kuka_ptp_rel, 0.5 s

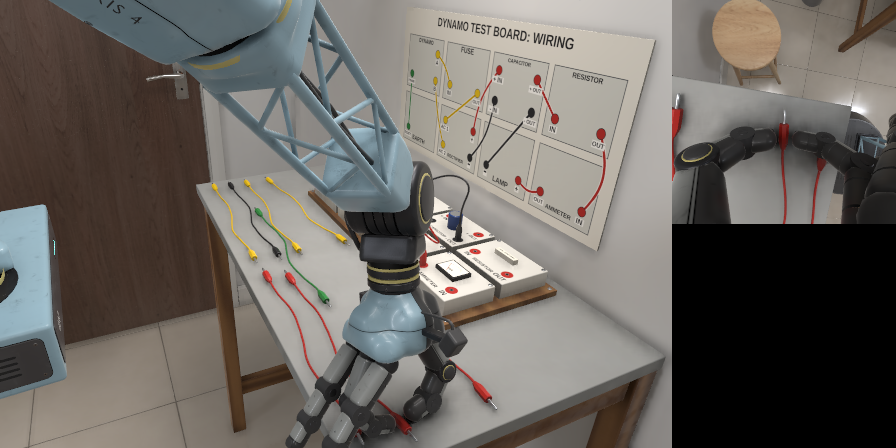R joints 73 49 60 125 103 -58 33, 517 -299 6, -6 -26 -96, -100 -6 7, 17, tips 0 -21 158, 30 124 157, 0 19 160, -30 125 157. Torso joints 479. Camera 241 -652 503, 42 79 -46, 89 -46 0

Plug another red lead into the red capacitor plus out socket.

PTP_REL {A1 0.11, A2 -0.17, A3 0.17, A4 -0.02, A5 0.25, A6 -0.06, A7 -0.19}
GRIP(1.1)
SET_thumb({thumb_x 0.0, thumb_y 3.6, thumb_z 0.5})
SET_middle({middle_x 0.0, middle_y -6.8, middle_z 0.0})
